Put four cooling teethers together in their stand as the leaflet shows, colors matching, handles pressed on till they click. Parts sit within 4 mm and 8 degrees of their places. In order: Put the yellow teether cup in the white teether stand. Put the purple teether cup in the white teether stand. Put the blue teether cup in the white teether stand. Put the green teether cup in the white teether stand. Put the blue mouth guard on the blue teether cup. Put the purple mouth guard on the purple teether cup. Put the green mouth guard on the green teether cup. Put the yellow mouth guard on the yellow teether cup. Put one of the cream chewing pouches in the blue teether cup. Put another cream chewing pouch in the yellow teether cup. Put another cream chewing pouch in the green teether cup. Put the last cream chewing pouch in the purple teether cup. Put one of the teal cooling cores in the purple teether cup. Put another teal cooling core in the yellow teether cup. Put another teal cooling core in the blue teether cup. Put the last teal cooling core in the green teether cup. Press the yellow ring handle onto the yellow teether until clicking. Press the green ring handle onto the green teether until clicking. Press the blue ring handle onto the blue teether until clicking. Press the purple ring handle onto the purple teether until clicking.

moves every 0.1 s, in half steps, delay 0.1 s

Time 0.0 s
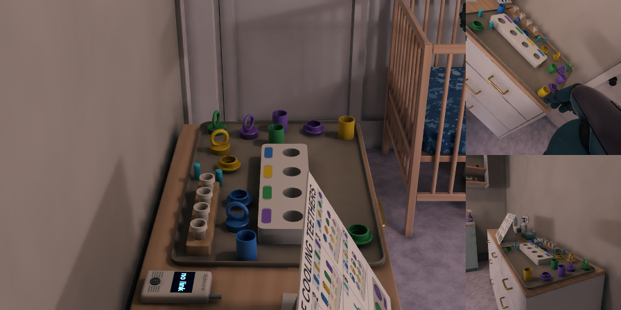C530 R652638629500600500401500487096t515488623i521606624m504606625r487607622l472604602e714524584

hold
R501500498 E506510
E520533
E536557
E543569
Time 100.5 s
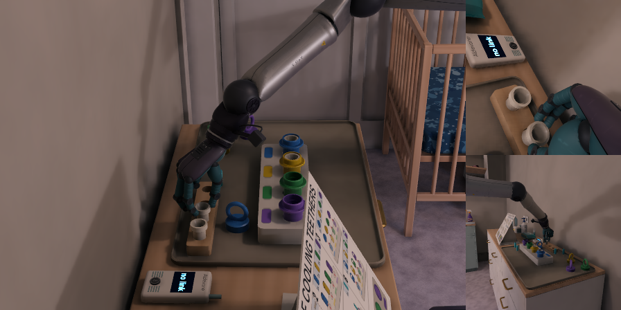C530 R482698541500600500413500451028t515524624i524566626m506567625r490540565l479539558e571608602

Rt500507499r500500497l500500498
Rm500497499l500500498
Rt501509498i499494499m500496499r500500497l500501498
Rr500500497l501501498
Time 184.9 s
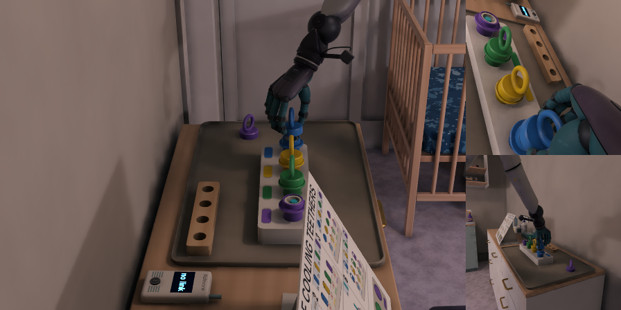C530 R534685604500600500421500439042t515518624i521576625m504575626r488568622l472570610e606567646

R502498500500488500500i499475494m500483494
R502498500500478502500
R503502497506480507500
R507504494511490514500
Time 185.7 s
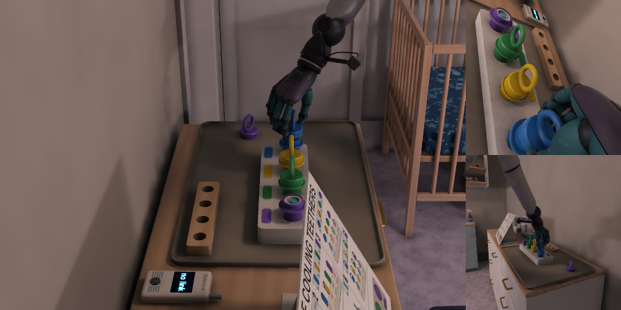C530 R534686603492599507428499431042t515518624i521576626m504575625r488568622l472570610e607568648

R505512497
R503508497
R502504500502500502500
R500502502
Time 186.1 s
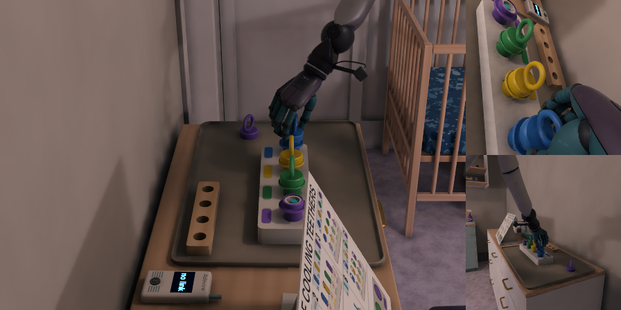C530 R534688603484598514428498431042t515518624i521576626m504575625r488568622l472570610e607569648

R500500502500500498500
R498500502497500497500
R498502502492500493500
R497502505490500490500
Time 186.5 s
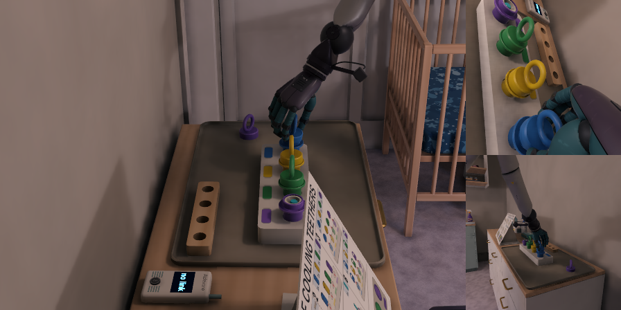C530 R534689603485598514428498431042t515518624i521576626m504575625r488568622l472570610e606569648

R497502505487500488500
R498500502485500487500t502538487
R498502502485500487500
R499500504487500488500
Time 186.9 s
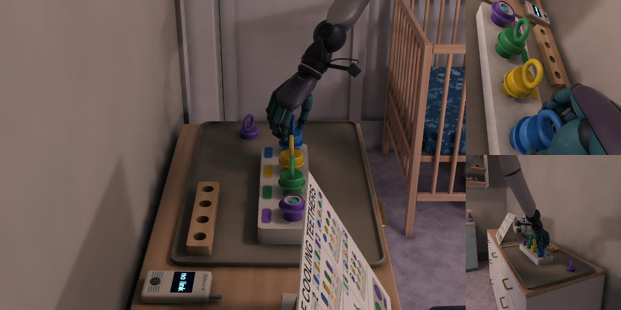C530 R534689603491599507428498431042t515518624i521576626m504575625r488568622l472570610e607571649

R500500502492500491500
hold
R502500500
hold
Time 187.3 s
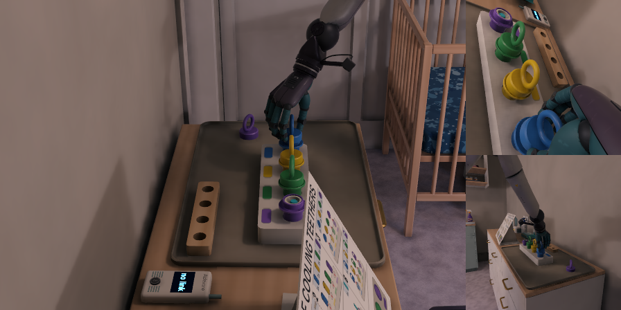C530 R534690604497600501428498431042t515518624i521576626m504575625r488568622l472570610e606573650

hold
hold
R502502500
R502506498
R502510498
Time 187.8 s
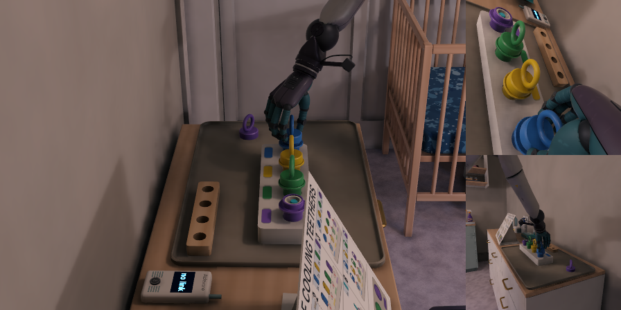C530 R534690604497600501428498431042t515518624i521576626m504575625r488568622l472570610e606573650

R502512500
R502512500
R504512499
R504516499
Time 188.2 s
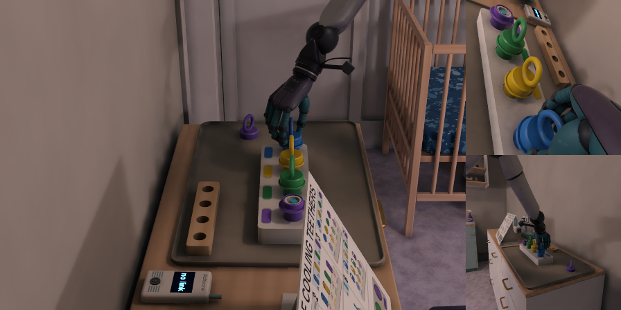C530 R533692604497600501428498431042t514518624i521576626m504575625r488568622l472570610e606575650

R504520499
R504524499
R504526499t505540486i500476494m501486497
hold
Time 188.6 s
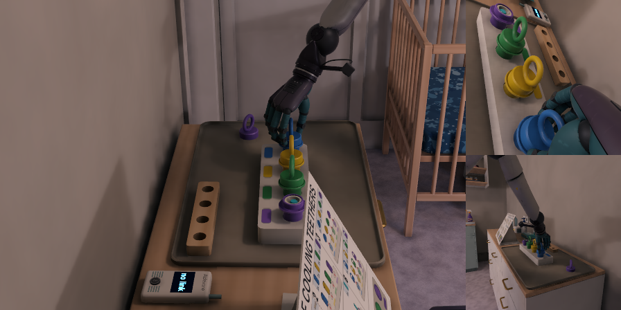C530 R533693604496600501428498431042t514518624i521575625m504574625r488568622l472570610e606576651

hold
hold
R506510499
R506500499
R506496499
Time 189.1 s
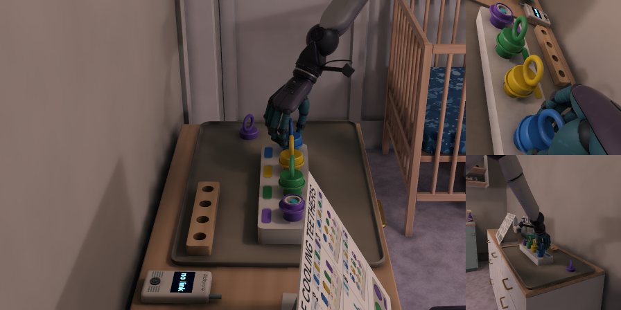C530 R533693604496600501428497431042t514518624i522575625m504574625r488568622l472570610e606576651

R504494499
R504494499
Rt503531492i498482496m500489497
Rt501511498i499494499m500496499
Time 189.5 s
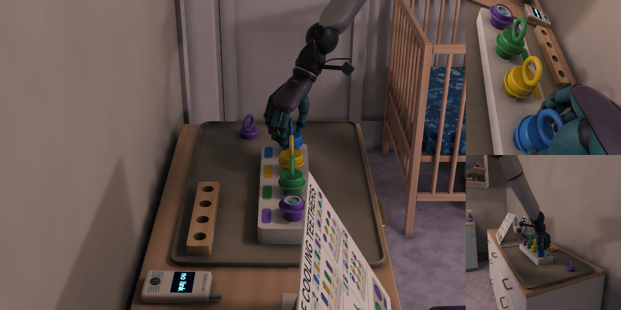C530 R533692604497600501428498431042t514518624i522576626m504575626r488568622l472570610e606575651

R503496497t500499500i500501500m500501500r500501500l500501500
Rt500497500i501503500m500503500r500504500l500504500
R502494500t500495500i501505500m500505500r500506500l500506500
R502484500t501487499i500513499m500514499r500519500l500518500
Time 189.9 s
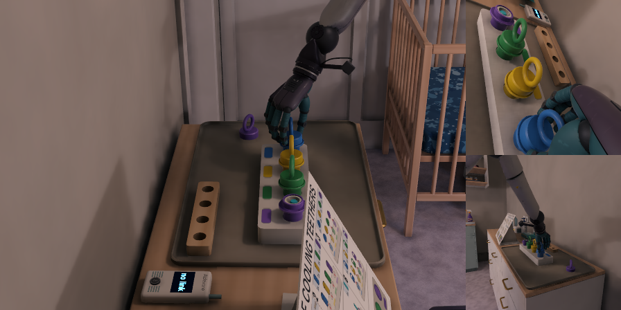C530 R534692604497600501428498431046t514516624i522578626m504577626r488569622l472571610e606575650

R502470500t501490500i499510500m500510499r500516500
R501450504500504500500t501495500i499505500m500505499
R495436513500510500500i499499500
R478442540500522500500
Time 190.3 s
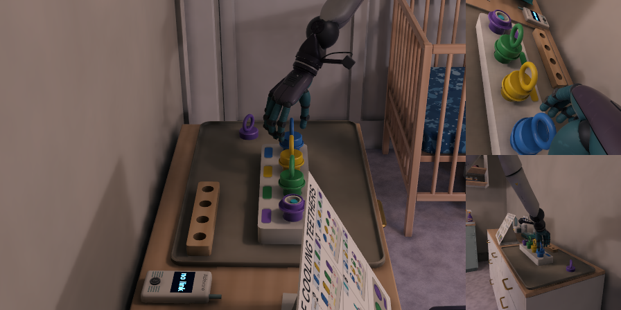C530 R533687604497600501427498431068t515505624i522589626m504588625r488586622l472589609e607571650

R461460568498532498500t500501500
R450484591498538498500e496490491
R444502600498542498500
R442516602500542500500
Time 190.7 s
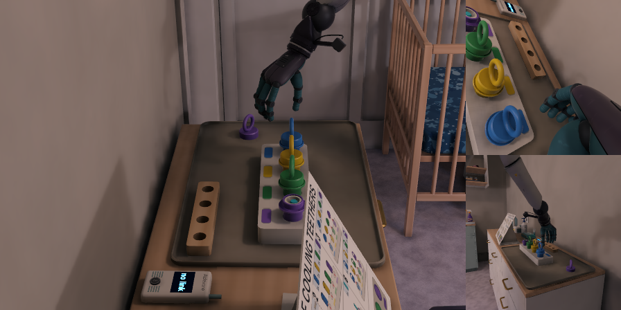C530 R528679614498600500417498444065t515507624i521587625m504587625r488587622l472589609e609565648

R444524602500542500500
R446530600500542498500
R449536595500542498500
R454540581502538500500
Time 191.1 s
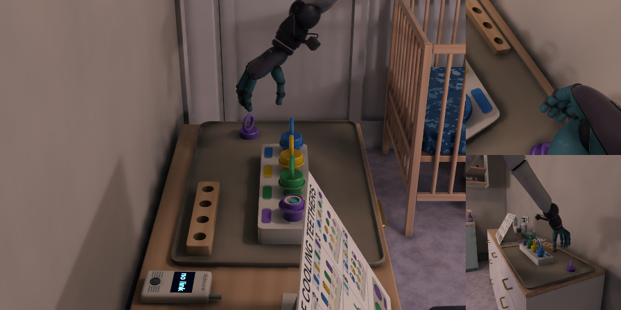C530 R517683632499600500405499467065t515507624i521587625m504587625r488587622l472589609e605569646

R463540567502532500500
R475536546502524500500
R486530530500516500500
R495518513
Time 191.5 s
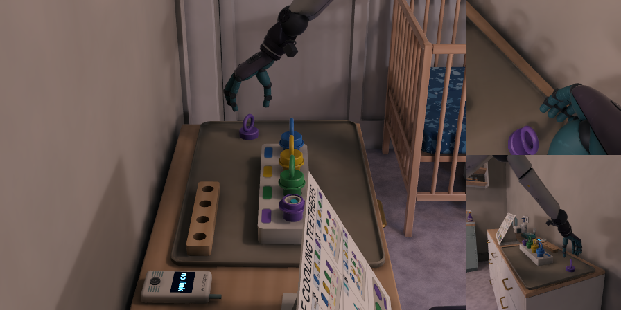C530 R510690645500600500401500487065t515507624i521587625m504587625r488587622l472589609e598575644

R499506504500504502500
hold
R502500498
hold
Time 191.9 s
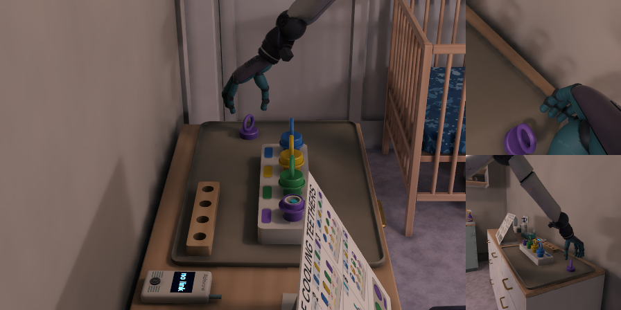C530 R509693647500600500400500491065t515507624i521587625m504587625r488587622l472589609e597578644

hold
hold
R502510500500502500500
R504524499
R504540499
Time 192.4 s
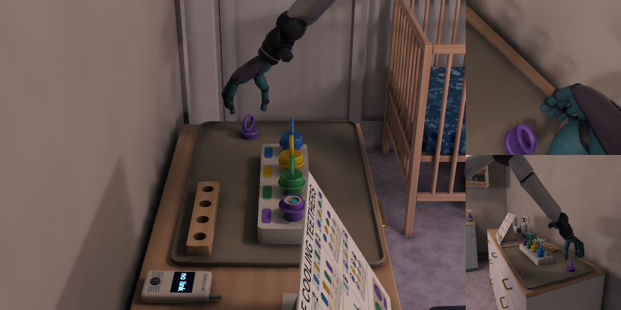C530 R509693647499600500400499492065t515507624i521587625m504587625r488587622l472589609e597578644

R502550498502500500500
R502554498
R502550498
R504540499500500500500
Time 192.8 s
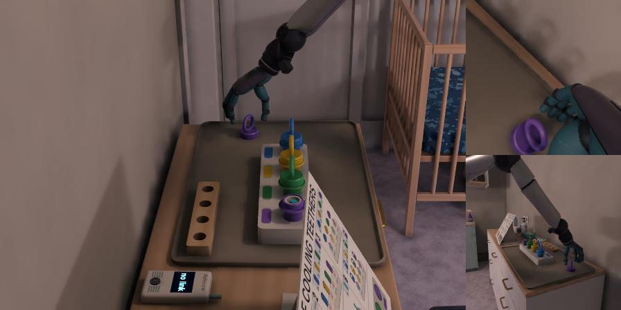C530 R509702647500600500400500492065t515507624i521587625m504587625r488587622l472589609e596585645

R502530500
R502520500
Rt500506500i500495500m500495500r500496500l500497500
R502504500
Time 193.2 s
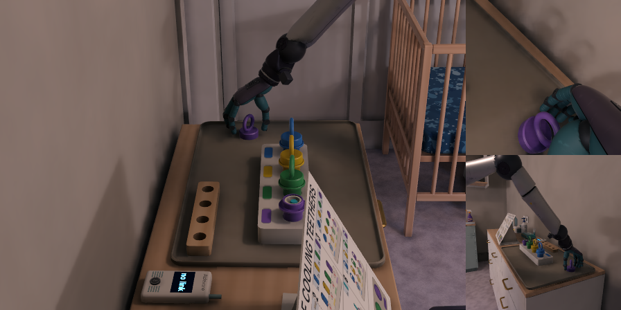C530 R509708647500600500400500492065t515507624i521587625m504587625r488587622l472589609e595590646

R502502500t500506500i500495500m500495500r500495500l500497500
Rt500505500i500495500m500495500r500495500l500497500
Rt500504500i500495500m500495500r500495500l500496500
Rt500504500i500495500m500495500r500495500
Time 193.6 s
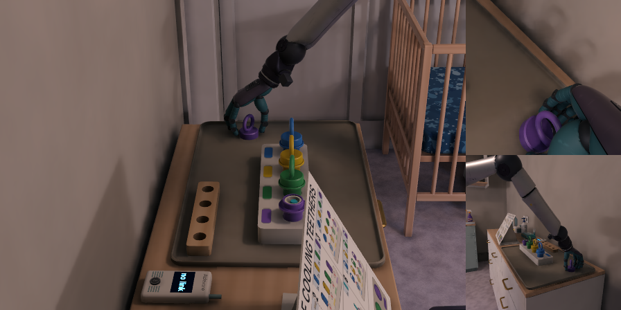C530 R509709647500600500400500492052t515513624i521581625m504581625r488581622l472585610e595591646

Rt500504500i500495500m500495500r500495500l500497500
Rt500499500i499500500m500495500r500495500l500497500
Rm500495500r500494500l500496500
Rt500508499i500496499m500499499l500493500
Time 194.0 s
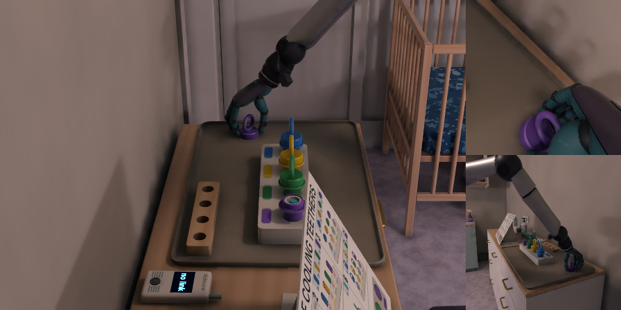C530 R509709647500600500400500492046t515515624i521577626m504575625r488575622l472580610e595591646

Rt502526495i500487498m500496499
Rt503540488i500480495m500493497
R502496498t504540487i499478495m500489497
R502482498i499475494m501487496r500499500l500498500
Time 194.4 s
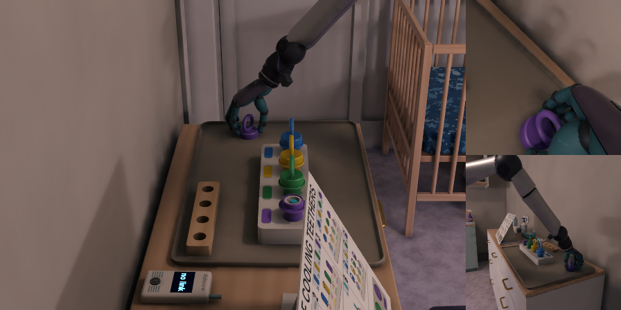C530 R509709647500600500400500492043t515519624i521577625m504576625r488571622l472573610e595591646

R502464498m501486496
R502436500r500499500
R502412500
R504392499
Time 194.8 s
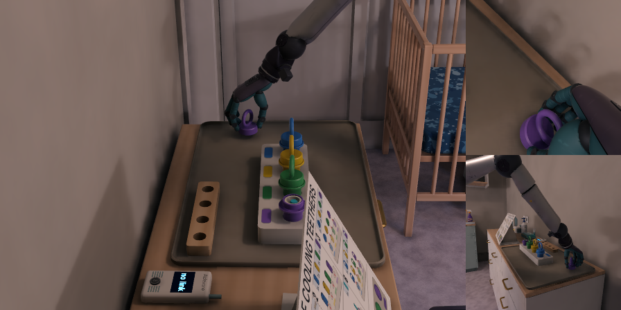C530 R509704647500600500400500492042t515520624i522577625m504576625r488570622l472572610e596587645

R503378493
R505376476500494500500
R509382455500490500500
R515400427500486498500
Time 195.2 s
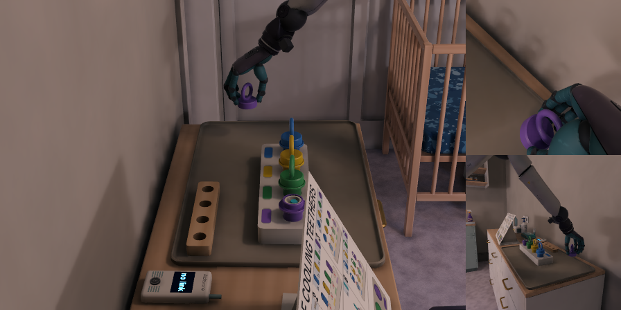C530 R509684646500600500400500491042t515520624i522577625m504576625r488570622l472572610e599570641

R520420404500486498500
R523440387500486498500
R523452378500486500500
R524464374500486500500
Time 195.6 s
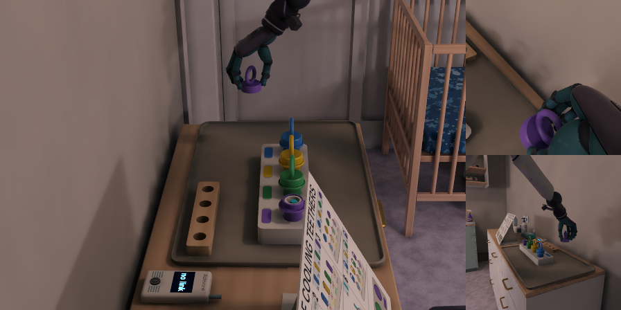C530 R512669631500600500401500483042t515520624i522577625m504576625r488570622l472572610e602555634

R524472372500486500500
R526482372500486500500
R523488370500486500500
R525494370498486500500
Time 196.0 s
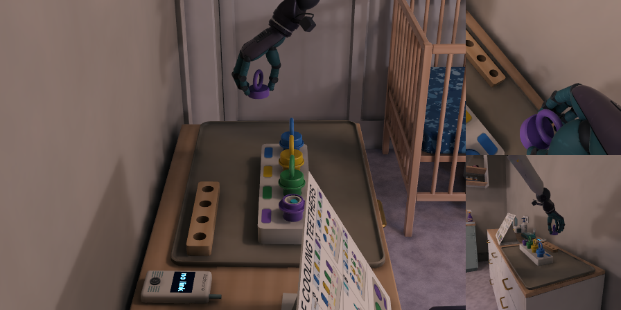C530 R516664609500600501403500475042t515520624i522577625m504576625r488570622l472572610e602547624

R525498370498486498500
R526502372500486500500
R526508372500484500500
R526514372500484500500
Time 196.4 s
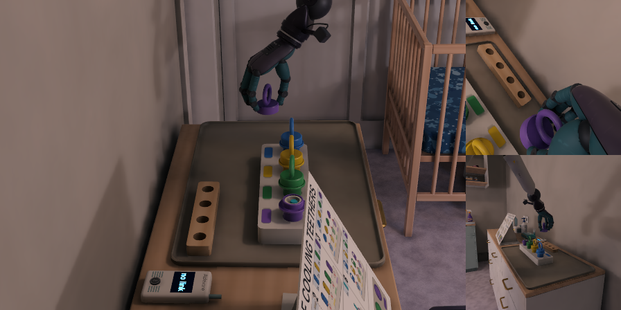C530 R520663586500600500406500467042t515520624i522577625m504576625r488570622l472572610e599544613

R524520374500486500500
R524526374500486500500
R525532376500486500500
R525542380500486500500
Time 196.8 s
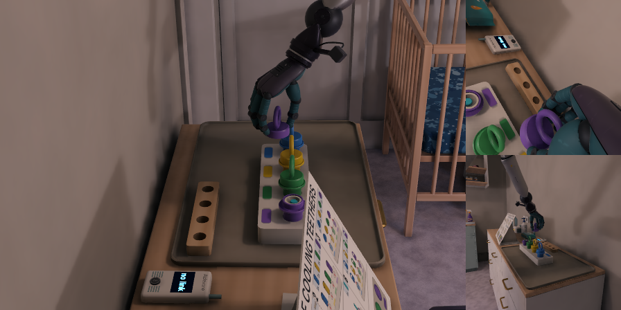C530 R524667563500600500409500458042t515520624i522577625m504576625r488570622l472572610e595544600

R525552386500486500500
R520562404498488500500e455550452
R515566425498488500500e455558471
R511562455e461556488
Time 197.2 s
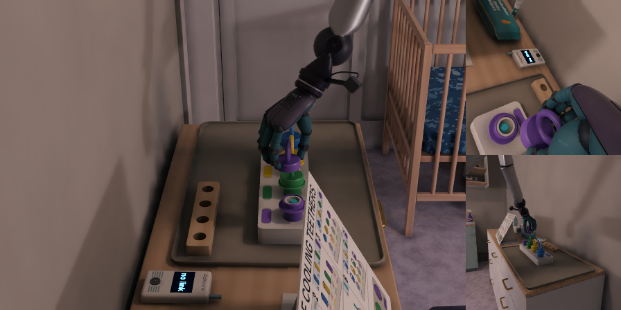C530 R527675542500600500413501451042t515520624i522577625m504576625r488570622l472572610e588549588

R507548476500494502500e469548498
R504530491e480530504
Re491516504
R502502502
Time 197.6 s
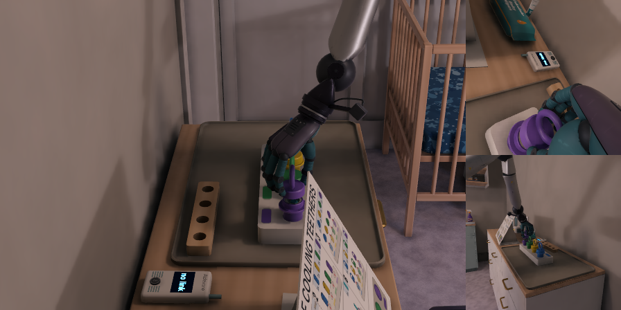C530 R529685536500600501415500447042t515520624i522577625m504576625r488570622l472572610e582558587

hold
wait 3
R503498503
R503498505
hold
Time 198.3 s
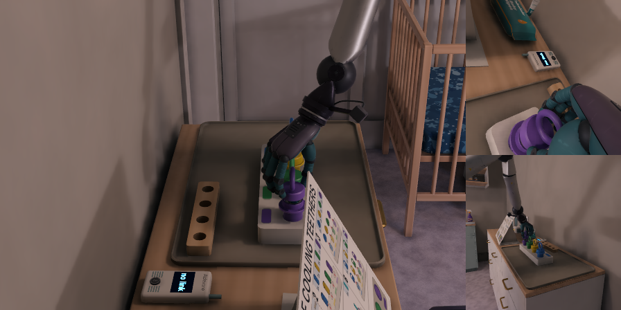C530 R529685536500600500415500447042t515520624i522577625m504576625r488570622l472572610e582558587

hold
hold
R505504497510496508500
R509508494519494514500
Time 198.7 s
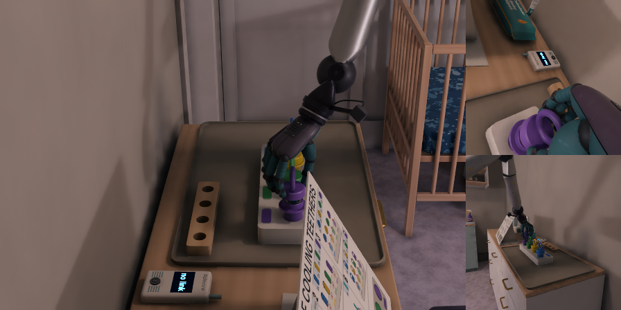C530 R529685536500600500415500447042t515520624i522577625m504576625r488570622l472572610e582558587

R512512489522494518500
R509512494519498514500
R506510499512500510500
R502508502
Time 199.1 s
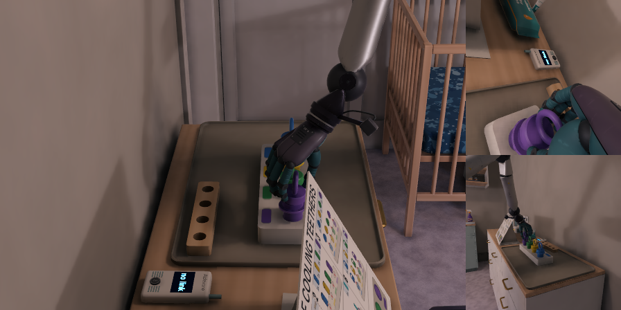C530 R530687535491599511417499445042t515520624i522577625m504576625r488570622l472572610e583557577

R501504504
R499502504
R499500506500500498500
R499500506495500497500
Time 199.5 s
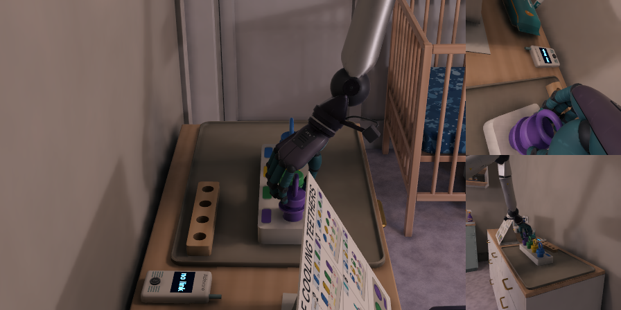C530 R530689536489598514417499445042t515520624i522577625m504576625r488570622l472572610e583558574

R499500506490500494500
R499502506488500492500
R499502506486500491500
R499502506484500491500
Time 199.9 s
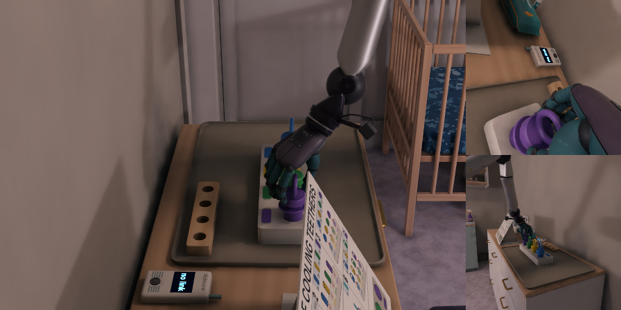C530 R529689536492599510417499445042t515520624i522577625m504576625r488570622l472572610e582559579

R499502506483500489500
R499500506484500491500
R499498504489500494500
hold
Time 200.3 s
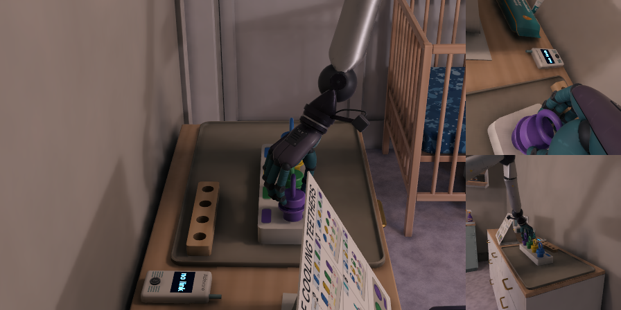C530 R529690537498600501417499445042t515520624i522577625m504576625r488570622l472572610e580562589

hold
hold
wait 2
R502502502
R502508502
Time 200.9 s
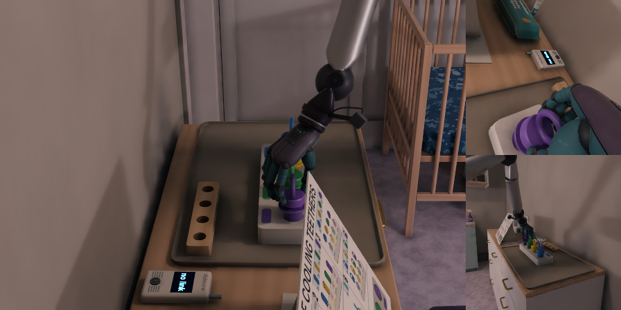C530 R529690537500600498417499445042t515520624i522577625m504576625r488570622l472572610e579563592

R502510502
R502512502
R502512502
R502512502
